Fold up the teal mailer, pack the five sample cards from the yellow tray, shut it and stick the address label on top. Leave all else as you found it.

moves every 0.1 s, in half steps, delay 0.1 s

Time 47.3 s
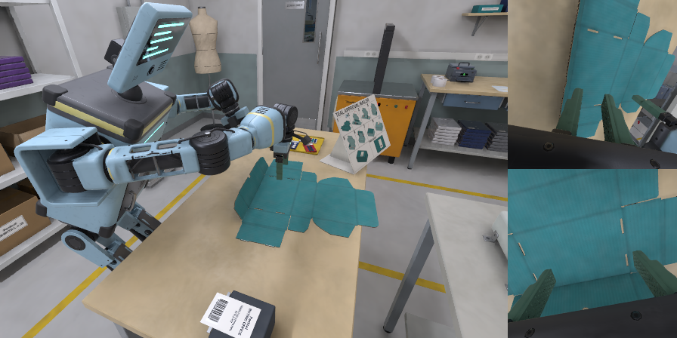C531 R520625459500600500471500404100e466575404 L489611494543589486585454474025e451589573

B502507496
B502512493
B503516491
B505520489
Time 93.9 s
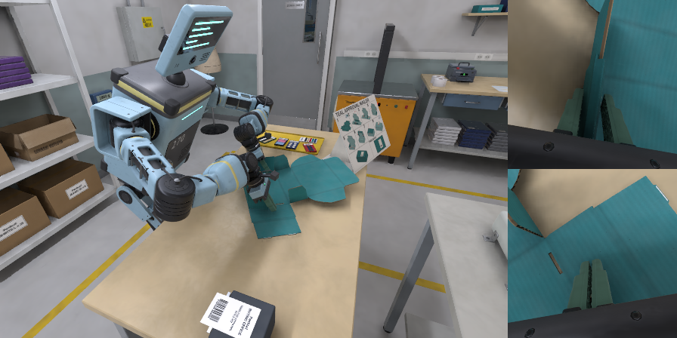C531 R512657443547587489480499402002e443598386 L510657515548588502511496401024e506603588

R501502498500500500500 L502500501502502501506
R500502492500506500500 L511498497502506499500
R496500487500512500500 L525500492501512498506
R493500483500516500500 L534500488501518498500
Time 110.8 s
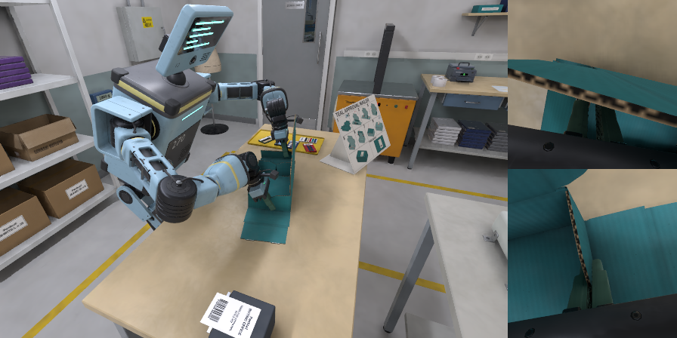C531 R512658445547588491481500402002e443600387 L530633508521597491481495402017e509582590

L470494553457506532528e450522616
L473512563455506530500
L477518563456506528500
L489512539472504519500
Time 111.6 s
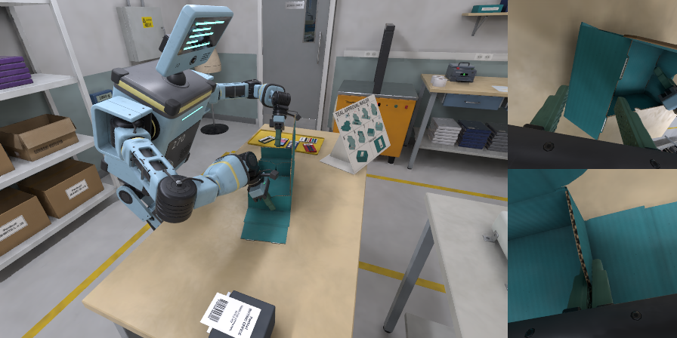C531 R512658445547588491481500402002e443600387 L522632524491586451484450415060e493588621

L506512548
L505534538496500501500
L503554510492500502500
L499550484492500502500
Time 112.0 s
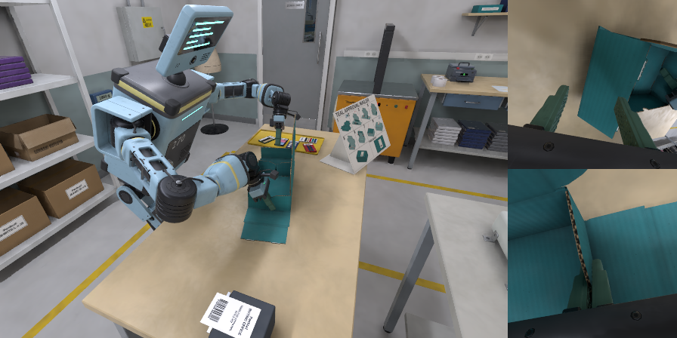C531 R512658445547588491481499402002e443600387 L522635531491586450485449415060e489589626

L497532470492500500500
L495518462
L494512460
L494506458e520504475
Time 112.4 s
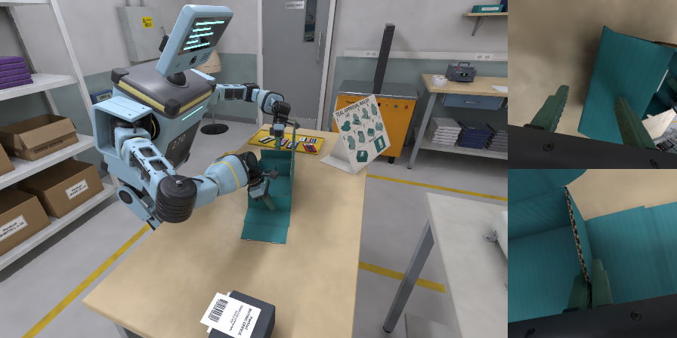C531 R512658445547588490481499402002e443600387 L521643526490583445485444418060e490594624

L494504458e521502473
L494500460502500499500e521500473
L493500462504500501500
L493498462506500500500
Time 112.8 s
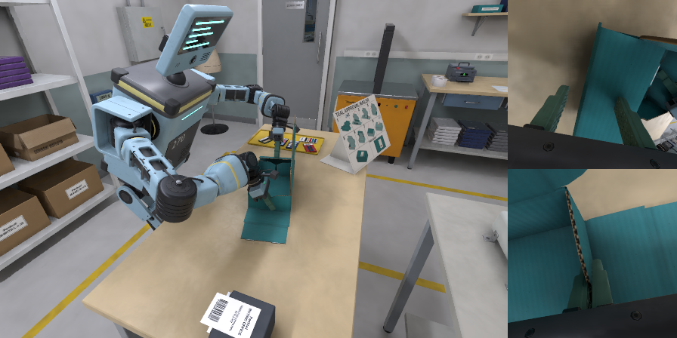C531 R512658445547588490481499402002e443600387 L520644517490583446485445418060e494594618

L492498461508500498500
L495498462515500495500
L496498466522500496503
L497502470529498491500
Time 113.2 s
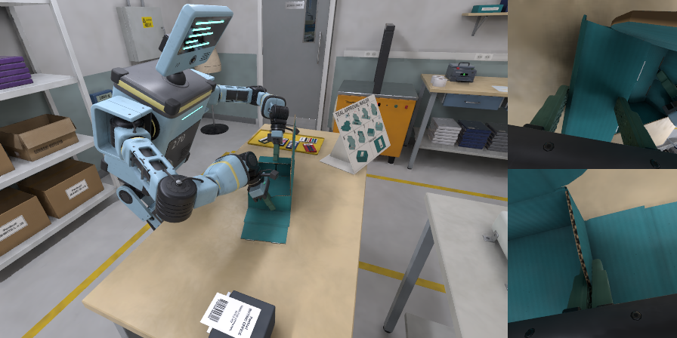C531 R512658445547588490481499402002e443600387 L518643509491587452484451414060e500594609

L500504473535496485504
L502508480532496482500
L503512489527496486500
L501510496514498492500
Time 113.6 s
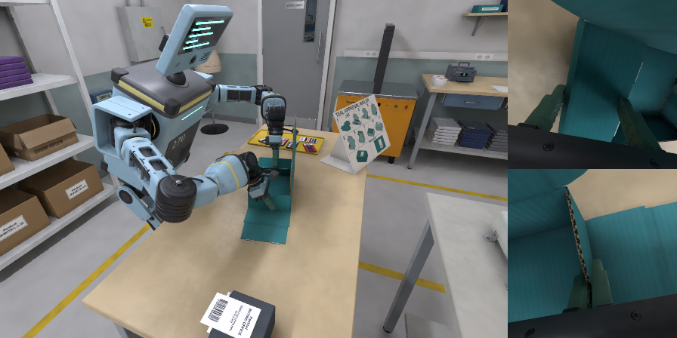C531 R512658445547588490481500402002e443600387 L518644504501596473483474405067e507590595

hold
L501502498500500500500
hold
hold
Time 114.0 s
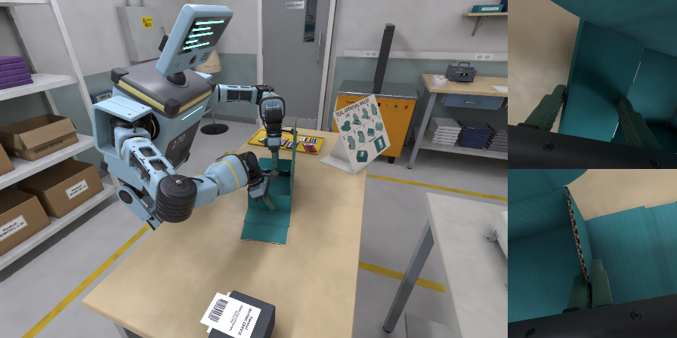C531 R512658445547588490481499402002e443600387 L518645503505598480483481403067e508589591

L506514498509500487500
L511524501517498474500
L514532506520496463500
R500508500502500499500 L519536515516496457494
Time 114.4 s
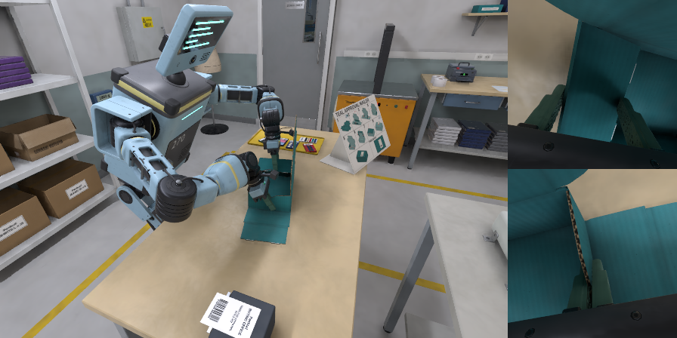C531 R512658445547588490481499402002e443600387 L519647503515598487482489402067e509589588

L520538525506498458500e499508502
L524550537502496466475e495516518
L522560537506496479500
L520568538513492494460
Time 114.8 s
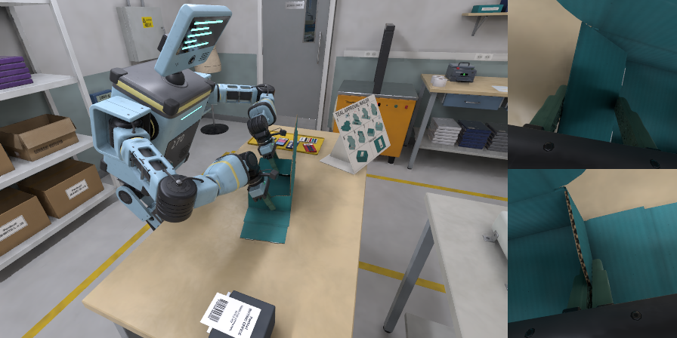C531 R512658445547588490480499402002e444600387 L521649503543589485479494402059e509589587

L519570536517492501490
R506504500500500500500 L506504500500500500490
L506504500501500502490
hold
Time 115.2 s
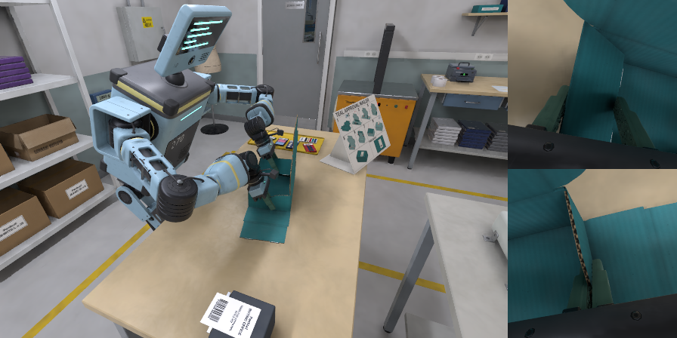C531 R512658445547588489479499402002e444600388 L521649504547586481479490403056e508590590

L501506502508500500490
L501506502508500500490
L501506502508500500490
L502502501506500500500
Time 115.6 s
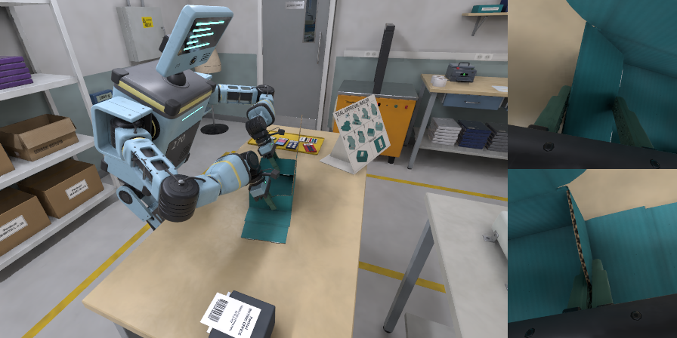C531 R513658445547588489479499402002e444600388 L522649504546586480479489403054e508590590

L506496500505500503500
L508494500505498503500
L510494499505498503510
L510492497503498503507
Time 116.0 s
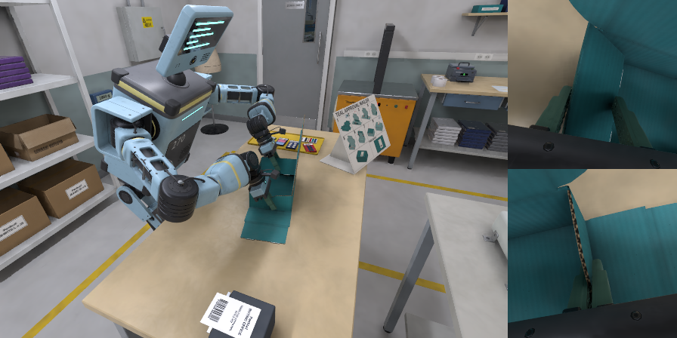C531 R513658445547588490479500402002e444600387 L523648503545587480479489403052e508589590

L508492498
L505494496
L502496493
L499498490
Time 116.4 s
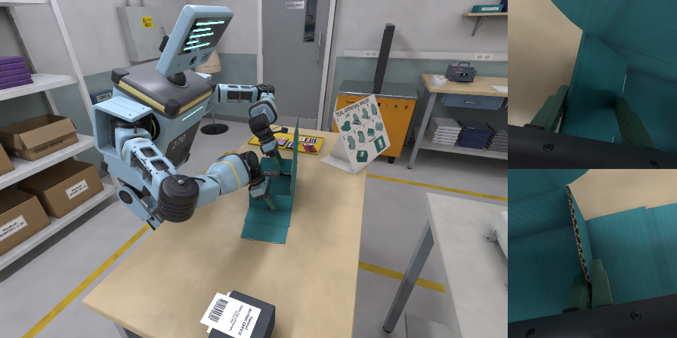C531 R513658445547588489479499402002e444600387 L524646503544588481480490403060e509588589

L498498488
L499498490498500501500
L498498492498500501497
hold
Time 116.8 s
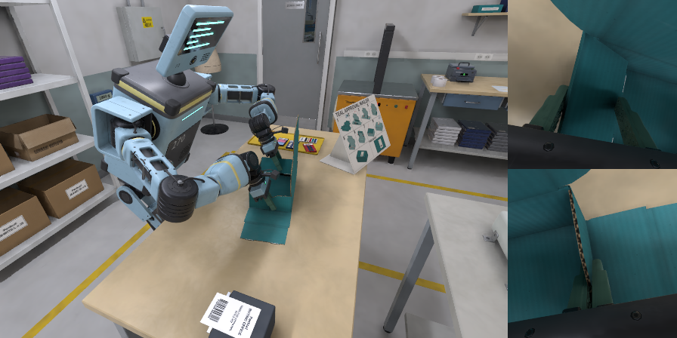C531 R513658445547588489479500402002e444600387 L524646502544588483481490402060e509588588

hold
hold
hold
R499504504498498501508
hold
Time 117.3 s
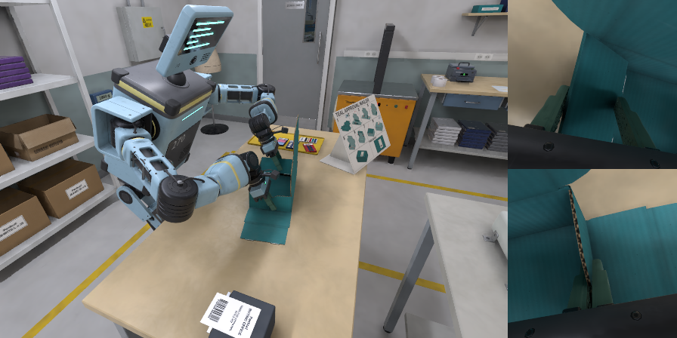C531 R513658445547588489479500402002e444600387 L524646502544588483481491402059e509588588

hold
R499502502499500502508 L498498494
hold
R499502502
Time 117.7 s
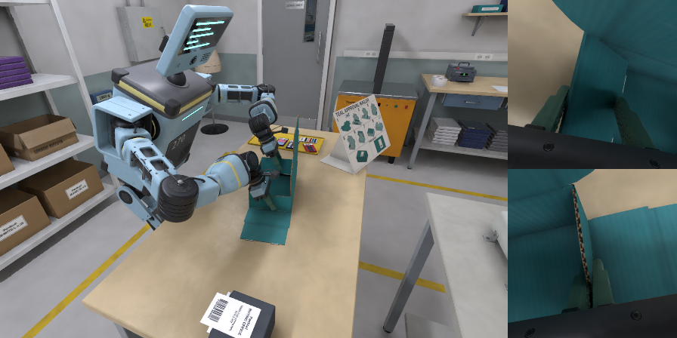C531 R513658445547588489479499402004e444600387 L524646502544588483481490402058e509588588

hold
hold
R499502502500500500509
hold
hold
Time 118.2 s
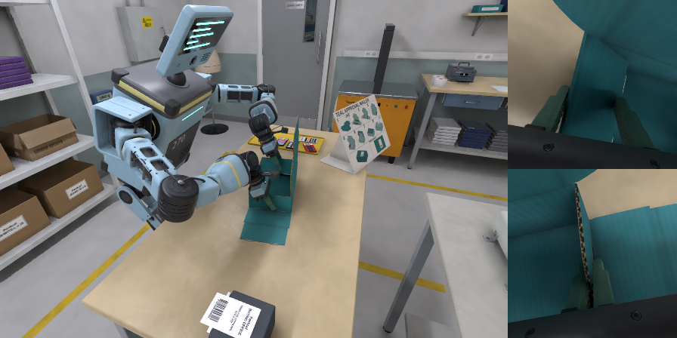C531 R513658445547588490479499402004e444600387 L524646501544588482481490402058e509588587

R499500502498500501509 L497500497
hold
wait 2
R500500500501500502510
R499498498501500502508
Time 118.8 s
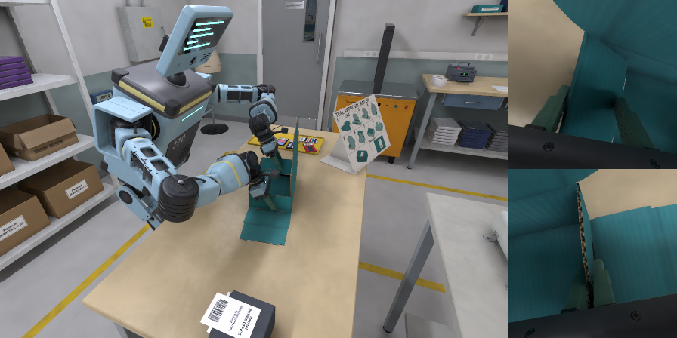C531 R513658445547588489479499402005e444600387 L524646501544588482481490402058e509588587

hold
R499498498
R499498498499500498496
R499500498
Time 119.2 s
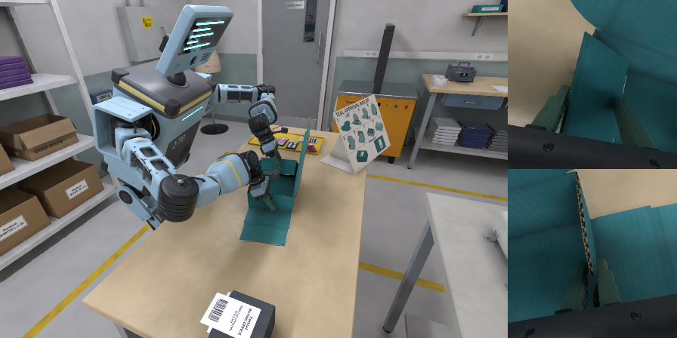C531 R512657445546588489479499402013e444600387 L524646501544588482480490402058e509588587

hold
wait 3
R500502500500500500503
R500502500500500500503
R500502500500500500503
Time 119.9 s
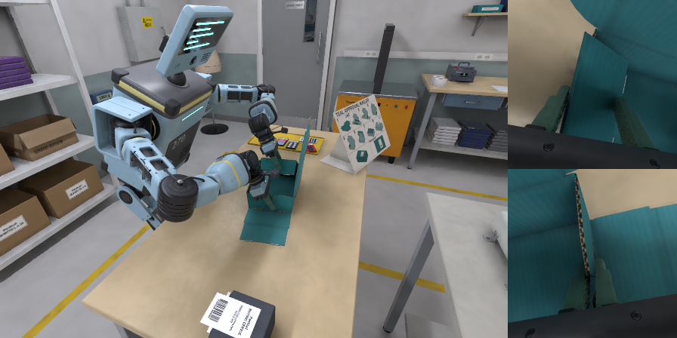C531 R512657445547588489479499402008e444599387 L524646501544588482480490403058e509588587

R500502500500500500496
hold
hold
R500502500500500500497
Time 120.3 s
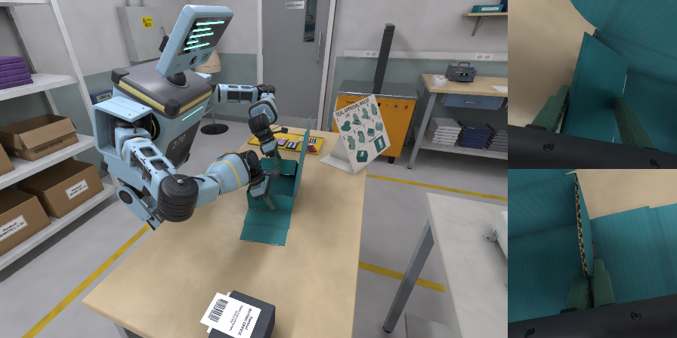C531 R512657445546588489479499402005e444599387 L524646501544588482480490403058e509588587

hold
R501502502499498498504
R501502502500498500495
R500502500500500500500
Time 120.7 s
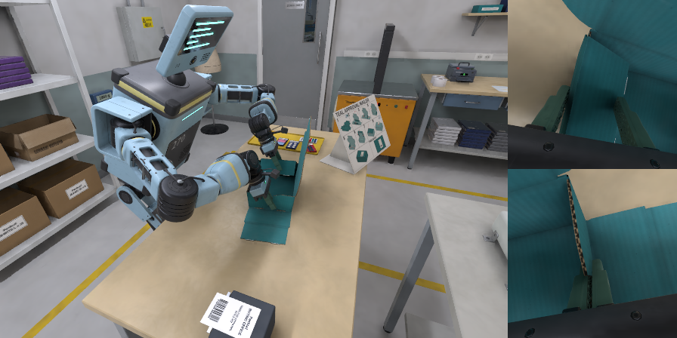C531 R512657445546588489479499402003e444599387 L524646501544588482480490402058e509588587

hold
hold
R501502502500500500507 L500508500506500498497
L501516502512500498500
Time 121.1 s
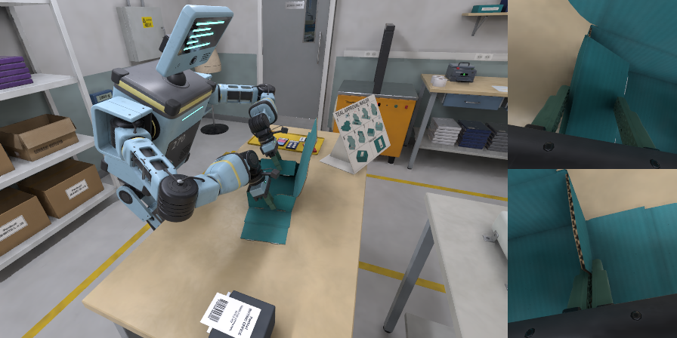C531 R512657445546588489479499402002e444599387 L524646501544588482480490402058e509588587

L501522502514500498497
L500530506514500498500
L501538510513500500497
L502546512513500502500
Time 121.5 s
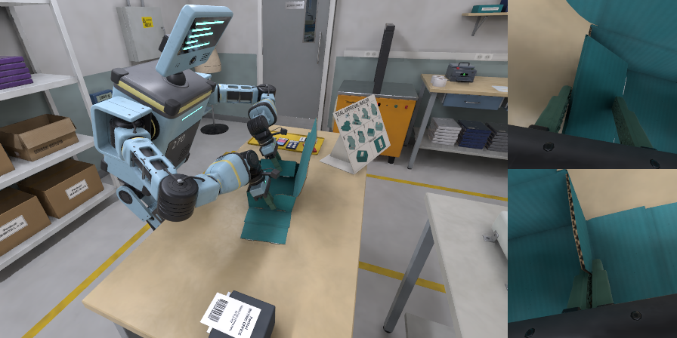C531 R512657445546588489479499402002e444599387 L524647501547588489480498402053e510588583

L503552516511500503497
L503556518
R501502502499498498500 L503556518510498505497
L501552518510498505507
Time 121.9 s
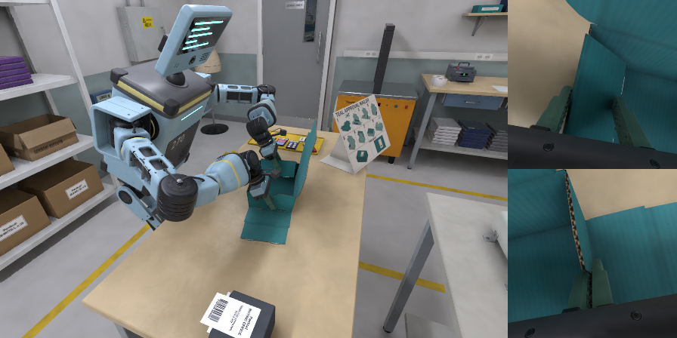C531 R512657445546588489479499402003e444599387 L524648502548587489479499402052e510588583

L501550516512498505507
hold
hold
hold
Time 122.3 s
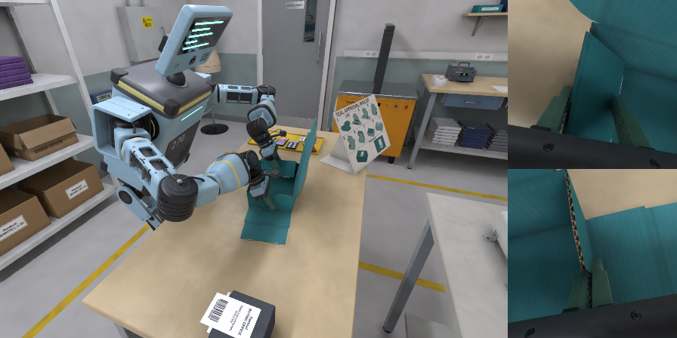C531 R512657445546588489479499402003e444599387 L524649502548587489479499402052e510589584

hold
hold
hold
hold
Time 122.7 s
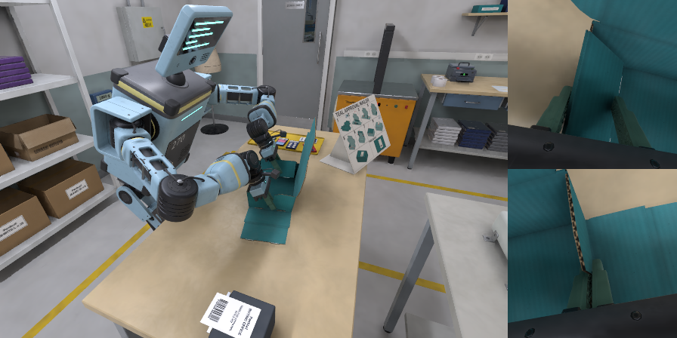C531 R512657445546588489479499402003e444599387 L524650502548587489480499402051e510589583

hold
hold
L501534516510498505507
hold
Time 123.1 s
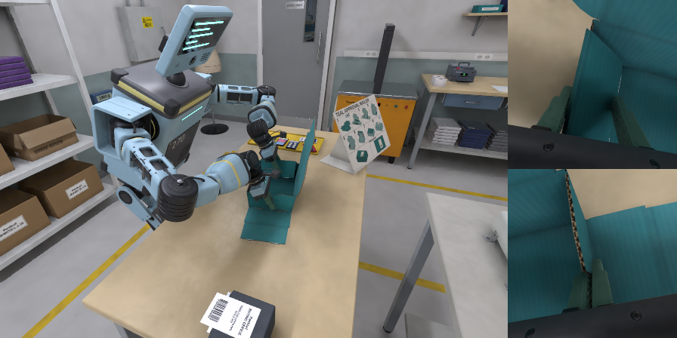C531 R512657445546588489479499402003e444599387 L524650502548587490480500402051e510589583

hold
L502532514509498503507
hold
R502500501 L502530514509498501507
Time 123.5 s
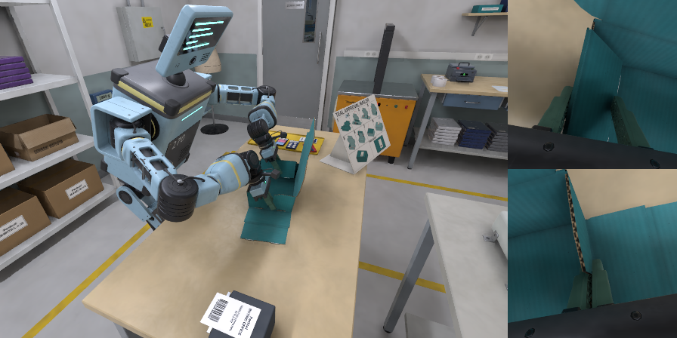C531 R512657445545588489480499402003e444599387 L524651502547588490480500402049e510589583

hold
L502528514509498503507
hold
L502526512509498501507
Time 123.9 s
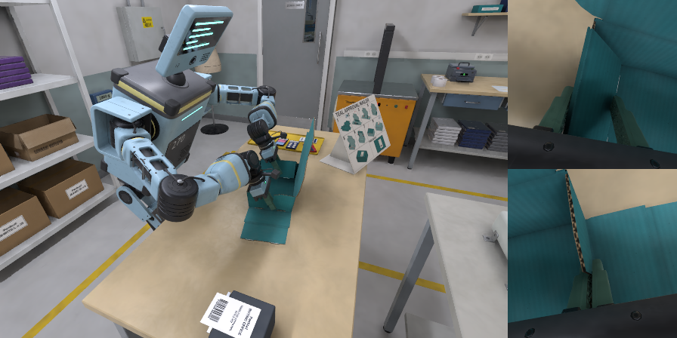C531 R512657445545589489480499402003e444599387 L524651502547588490480500402048e510589583

hold
L502524512507498502507
hold
L501524510
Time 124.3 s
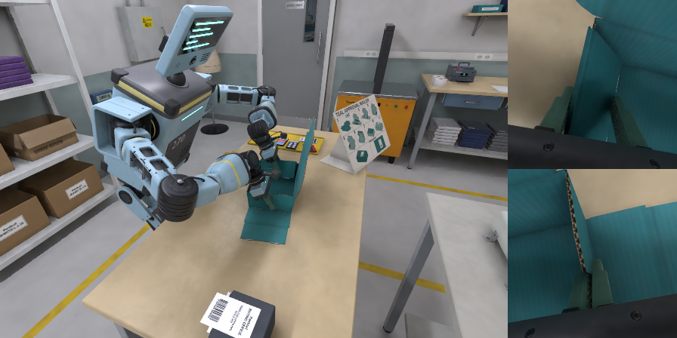C531 R512657445545589489480499402003e444599387 L524652503547588491480501402047e510590583

L501522510507498502507
hold
L501520510507498502507
hold
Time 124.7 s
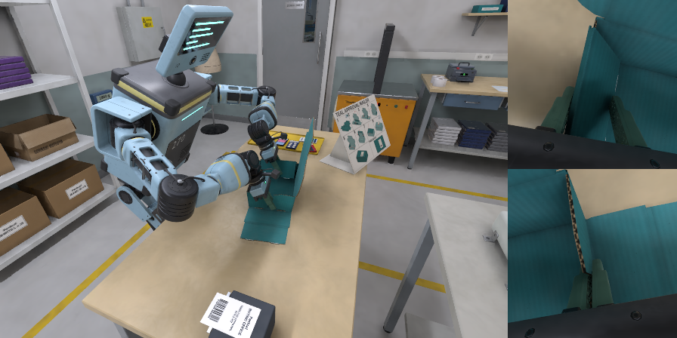C531 R512657445545589489480499402003e444599387 L524652503547588491479501402045e510590583

L500520508506498500507
hold
L500518508507498502507
hold
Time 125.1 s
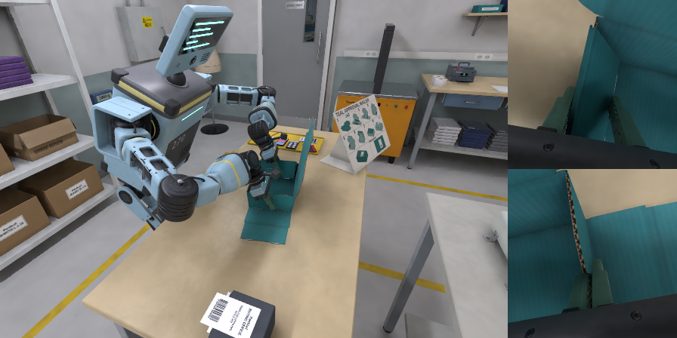C531 R512657445545589490480499402003e444599387 L525652503547588491479501402044e510590583

L500516506504498501507
hold
R502500501499500496510 L500516506504498501507
hold
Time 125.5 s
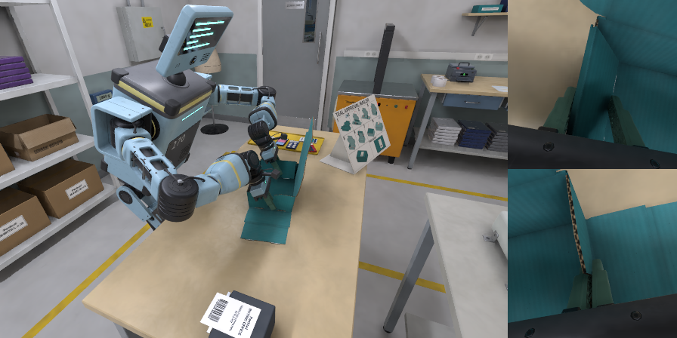C531 R512657445545589490480499402003e444599387 L525653503547588491479501402042e510590583

L500514506504498501507
hold
R499502498 L499512504504498501507
R499496498
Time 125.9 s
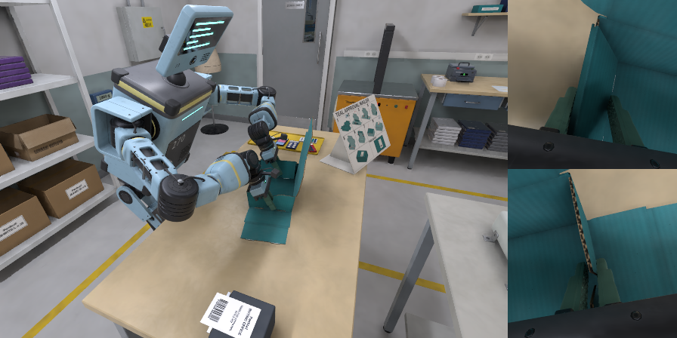C531 R512657445547588489480499402013e444599387 L525653503547588492480501402040e510590583

R499490498 L499510504504498501507
R502490499 L499510504
L499510504504498501507
hold
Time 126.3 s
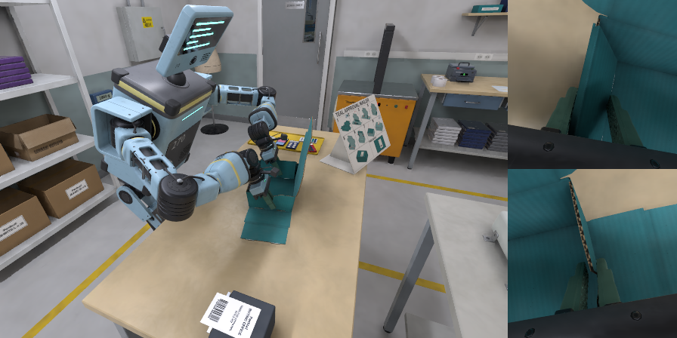C531 R512655445547588489480499402013e444599387 L525653504547588492480502402039e510590583

R500500500500500500496 L499508502502500501507
L499508502
L499508502502498501507
hold
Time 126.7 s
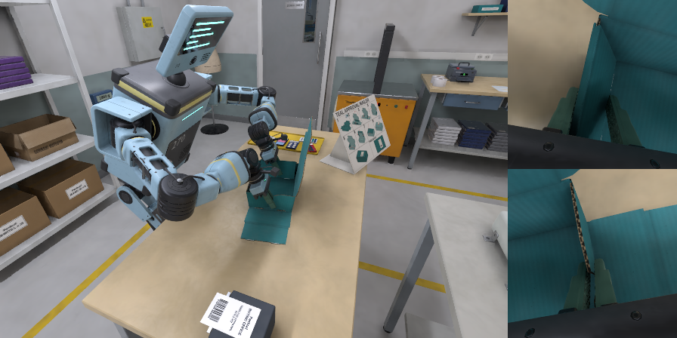C531 R512655445547588489480499402007e444599387 L525654504546588492479502402037e510590583

hold
hold
R502502499500500500492
hold
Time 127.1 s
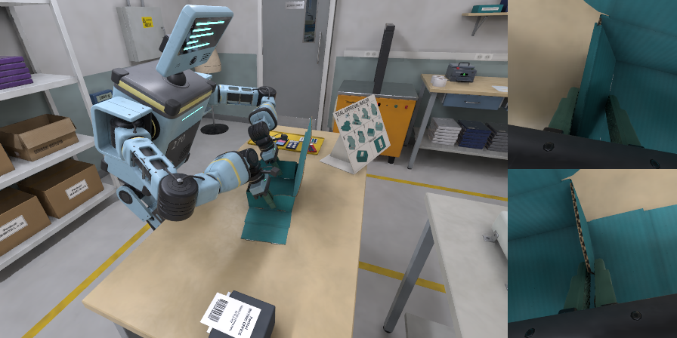C531 R512655445547588489480499402007e444599387 L525654504546589493480502402036e510590583

L500506500502500499490
hold
L500506500502500499505
L500506500502498499505
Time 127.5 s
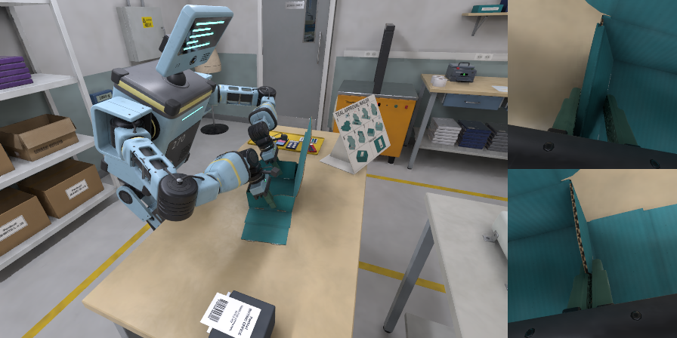C531 R512655444547588489479499402002e444599387 L525654504546588492480502402030e510590583

hold
hold
R500502500 L500500500500500500497
R500506500
